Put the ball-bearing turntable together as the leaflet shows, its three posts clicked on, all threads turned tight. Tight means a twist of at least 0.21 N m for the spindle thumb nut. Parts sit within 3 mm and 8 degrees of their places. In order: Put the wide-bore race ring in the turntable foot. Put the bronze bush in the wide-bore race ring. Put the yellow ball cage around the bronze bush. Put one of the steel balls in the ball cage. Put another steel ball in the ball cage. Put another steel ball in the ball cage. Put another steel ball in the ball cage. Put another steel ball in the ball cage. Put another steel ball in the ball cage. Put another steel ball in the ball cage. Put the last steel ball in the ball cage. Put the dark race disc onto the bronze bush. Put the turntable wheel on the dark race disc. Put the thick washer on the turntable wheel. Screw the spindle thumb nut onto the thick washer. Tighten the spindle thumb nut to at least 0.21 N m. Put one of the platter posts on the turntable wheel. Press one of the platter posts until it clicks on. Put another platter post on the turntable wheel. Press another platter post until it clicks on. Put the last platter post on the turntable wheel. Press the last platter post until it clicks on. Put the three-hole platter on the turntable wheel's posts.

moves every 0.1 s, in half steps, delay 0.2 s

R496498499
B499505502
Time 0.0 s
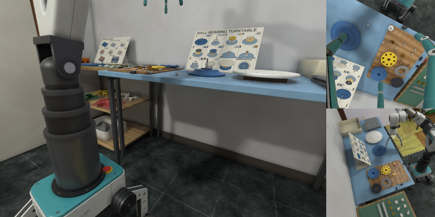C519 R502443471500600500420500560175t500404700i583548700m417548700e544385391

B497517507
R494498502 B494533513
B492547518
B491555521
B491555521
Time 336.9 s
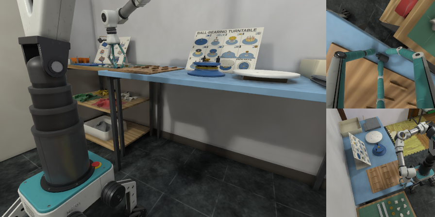C519 R426521521506599512547486587028t500480699i517510699m482510699e487423458

Rt500499500
hold
hold
Ri494497500m505498501
Rt500499501
Ri494497500m505497500
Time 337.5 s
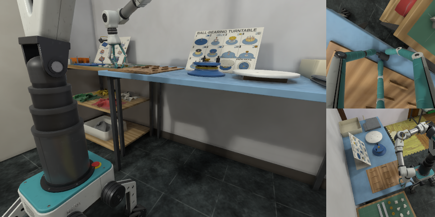C519 R427521521506599512547486587027t500480699i517510700m482510699e488423458

Ri494496499m507496499
Ri493496499m507496499
Rt500499501i492496498m508496498
Ri490496497m510496497
Ri489496496m511497496
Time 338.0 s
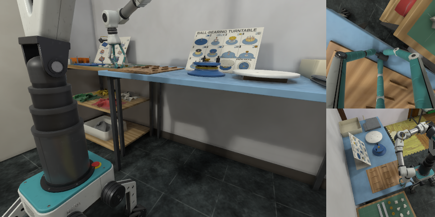C519 R427521521506599512547486587021t500480700i513506701m486507701e488423458

Rt500499500m512497497
R498502499
hold
hold
R498492499
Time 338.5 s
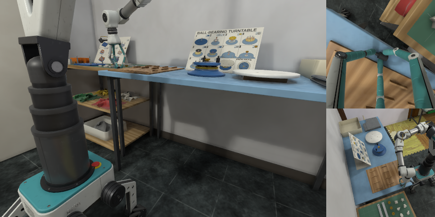C519 R427521521506599512547486587020t500480700i513506700m487507701e488423458

R501480496
R513462488
R530448481500504500500t500503499i494501499m506499498
R552448471494522508500t500504498i491501498m508499497e558472469
R575458464485546521500t500505498i488502497m510499497e584490458
R597468454478568531500t500504498i487501496m512498496
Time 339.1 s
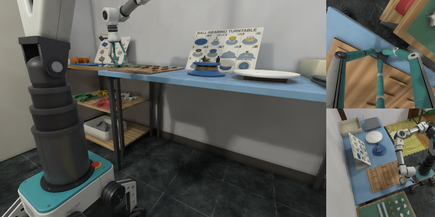C519 R429517520506599512547486587020t500479700i513505700m487506701e490420457

R615474445473582537500t500503499m512499496
R628476437471588539500t500502500i488498496
R635474433470590542500
R640476428473592543500
R641476425477592544500e642540348
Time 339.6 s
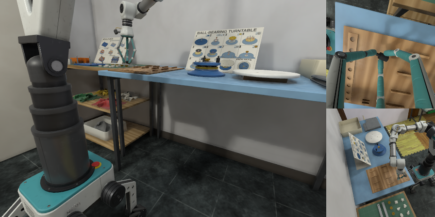C519 R446510511490600500579508561020t500482698i512509700m486508701e511420445

R638478422490590546500e640540318
R632478422505590546500e630544289
R629478420515590548500e614550261
R627478419520590548500e589554245
R626480417522590548500
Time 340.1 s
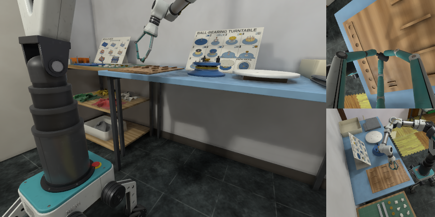C519 R472506497460592504592539504020t500482699i512509700m486508701e540427414

R626480415522590548500
R624482416521590546500
R621480419523590545500
R618482417528590540500
R613482421532586533500
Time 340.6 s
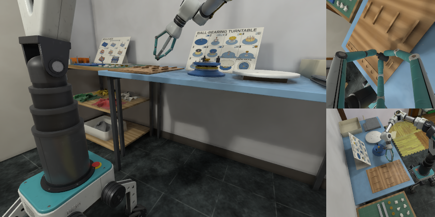C519 R496501484448573545563568462020t500482699i512509700m486508701e552437365

R588486436529568521500
R560490456522548511500
R536492473516532504500
R526494482511522503500
R520492482511520501500
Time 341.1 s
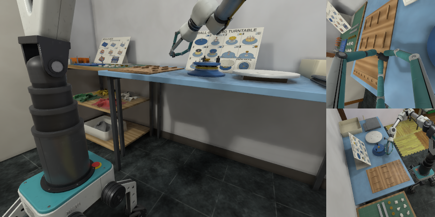C519 R518497473468551580523586454020t500482699i512509700m486508701e543440328

R520494484511518501500
R519492486511518501500
R521492486510518499500
R520490484510520499500
R520492484510520499500
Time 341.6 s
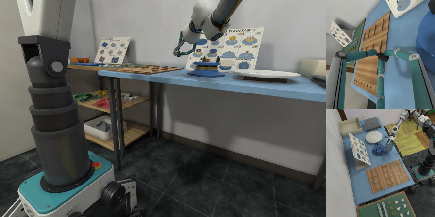C519 R524496470479545587516589458020t500482699i512509700m486508701e539439320

R522492481510520499500
R519492484511520501500
R513494488509516502500
R504496493
hold
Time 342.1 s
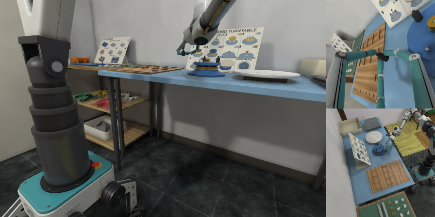C519 R530495467491539592511592462020t500482699i512509700m486508701e535443313

hold
hold
hold
hold
hold
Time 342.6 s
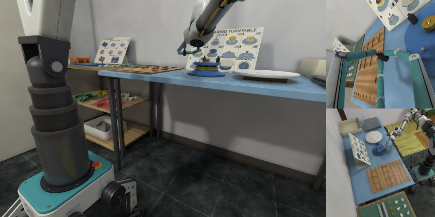C519 R531494466494537593508593464020t500482699i512509700m486508701e533447311

hold
hold
R498496499
hold
hold
R496496499
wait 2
R527496486507484502500
R560492471514466504500
R596488457521448509500e509490510
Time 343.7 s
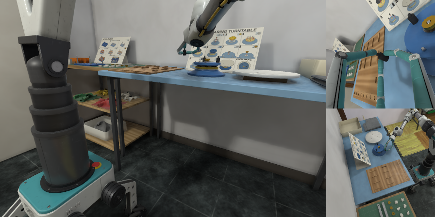C519 R531494466494536593508593464020t500482699i512509700m486508701e533447311

R608486449524440512500e538466546
R598494456524446512500e553454572
R574506467520458511500
R542520480
R520530488507488504500
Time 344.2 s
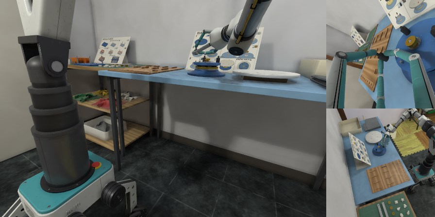C519 R546493458462524589512597479020t500482699i512509700m486508701e536444315

R505526495
R499516498
hold
hold
hold
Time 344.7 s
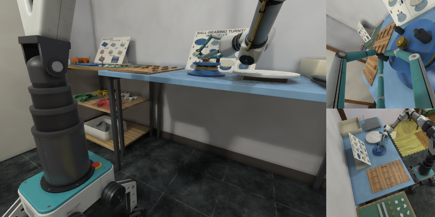C519 R550498456454518587510598485020t500482699i512509700m486508701e541440324

hold
R498500499
R498504499
R498508499
R498510499
R498508499
R498506499
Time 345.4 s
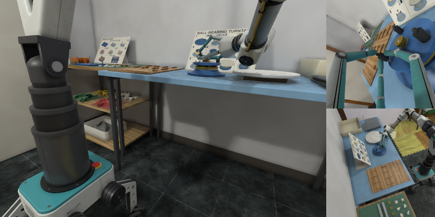C519 R550499456454518587510598485020t500482699i512509700m486508701e542440324

R498506499
R496508499
R496506499
R496504499
hold
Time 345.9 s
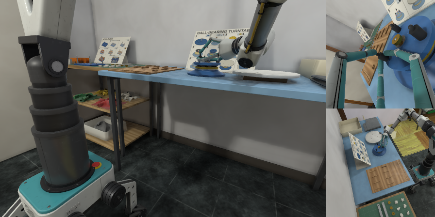C519 R550501456454518587510598485020t500482699i512509700m486508701e542440325

hold
hold
Rt500497500i506503500m495503500
Rt500495500i505503499
Rt500494500m494503500
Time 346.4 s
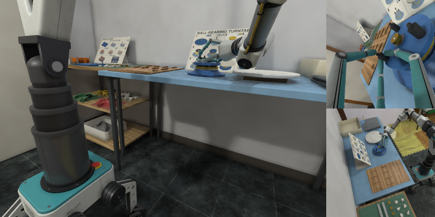C519 R550502456454518587510598485020t500482699i512509700m486508701e542440326

Rt500499500i505502500
Ri503500500m499500499
hold
hold
Rt500500501
